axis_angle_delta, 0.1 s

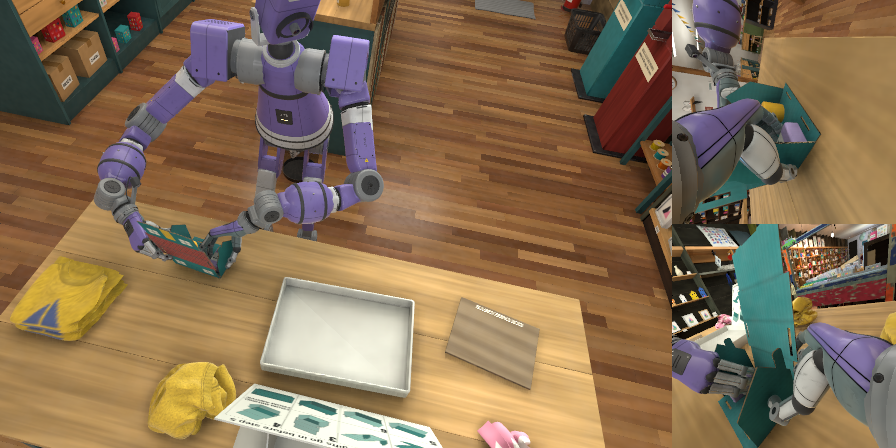R 525 -201 62, -11 80 -60, 96 24 15, 41, tips 16 8 117, 16 85 118, 6 43 74, -10 40 66. L 516 -80 20, 63 -12 -76, 18 98 -1, 41, tips 14 -20 124, 21 -75 125, 4 -76 125, -12 -70 122. Base. Camera 1157 269 1042, -64 -3 -77, -15 99 8

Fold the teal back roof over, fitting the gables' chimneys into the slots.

right position: -0.4 0.1 0.8; rotation: 0.21 -0.97 0.14 9.0; gripper: 4.1; thumb: 0.1 0.0 0.1; index: 0.1 -0.1 0.0; middle: 0.0 0.1 0.1; ring: 0.0 0.0 0.0
left position: 0.0 0.0 -0.2; rotation: 0.92 0.33 0.21 0.8; gripper: 2.6; thumb: 0.2 -3.0 -0.9; index: 0.0 2.1 -0.5; middle: 0.1 1.1 -0.3; ring: 0.0 0.0 0.0
base: 0.0 0.0 0.0
